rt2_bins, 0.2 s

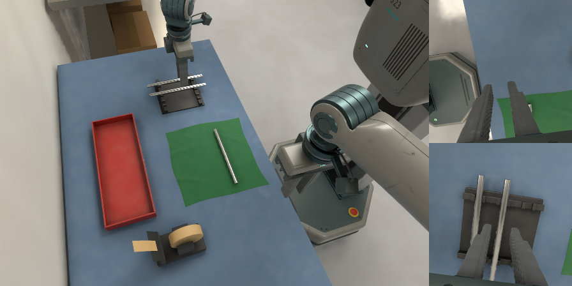R 617 -264 76, -1 0 -100, -2 100 0, 30. L 489 241 188, 0 0 -100, 100 0 0, 24. Base. Camera 757 425 756, -20 -51 -84, -95 30 5

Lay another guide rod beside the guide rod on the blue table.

0 133 129 114 128 128 128 196 128 128 128 128 128 128 208 128 128 128
